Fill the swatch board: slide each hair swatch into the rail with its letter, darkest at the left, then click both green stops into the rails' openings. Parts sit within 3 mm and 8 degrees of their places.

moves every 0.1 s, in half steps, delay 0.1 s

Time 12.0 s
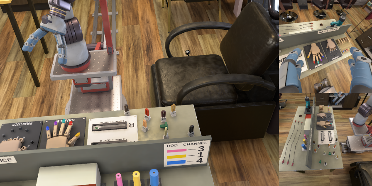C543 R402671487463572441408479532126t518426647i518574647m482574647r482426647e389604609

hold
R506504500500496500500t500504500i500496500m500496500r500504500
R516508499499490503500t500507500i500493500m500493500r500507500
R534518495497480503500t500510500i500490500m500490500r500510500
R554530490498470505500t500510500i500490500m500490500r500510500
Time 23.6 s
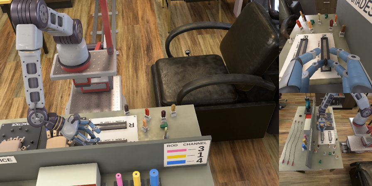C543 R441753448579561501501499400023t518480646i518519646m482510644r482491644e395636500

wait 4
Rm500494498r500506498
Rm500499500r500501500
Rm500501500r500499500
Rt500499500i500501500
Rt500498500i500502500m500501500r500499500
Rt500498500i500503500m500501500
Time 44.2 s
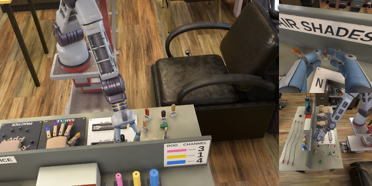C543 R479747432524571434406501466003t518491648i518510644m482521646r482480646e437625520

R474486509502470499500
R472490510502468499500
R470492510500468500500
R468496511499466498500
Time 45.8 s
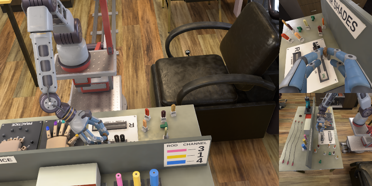C543 R449744442570571489480504402003t518491648i518510644m482521646r482480646e404626510

R458506508502458499500
R459512510502460499500
R461518509502460499500
R465530508500462500500
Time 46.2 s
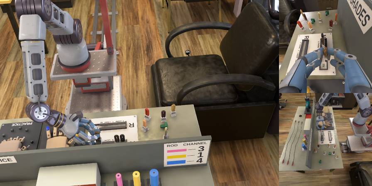C543 R441745445570571509509505400003t518491648i518510644m482521646r482480646e399631504

R470542506500468500500
R483546506500480500500
R492540503
R498524501
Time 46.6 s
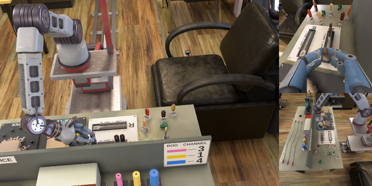C543 R435753446567571523528504404003t518491648i518510644m482521646r482480646e397639497

hold
R500500500
hold
hold
R501500504504500501500
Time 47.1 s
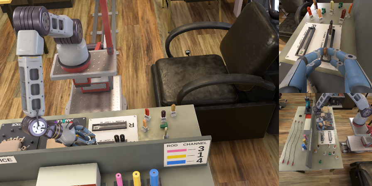C543 R435755446567571523528505404003t518491648i518510644m482521646r482480646e397641495

R502502506506500500500
R501502504504500501500
hold
hold
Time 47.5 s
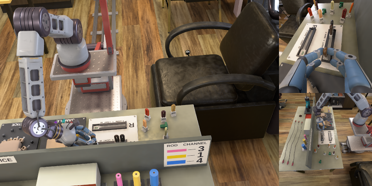C543 R435756447567570524527507404003t518491648i518510644m482521646r482480646e397641495

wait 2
R500502500
R500506500
R500510500
R500512500
R500512500
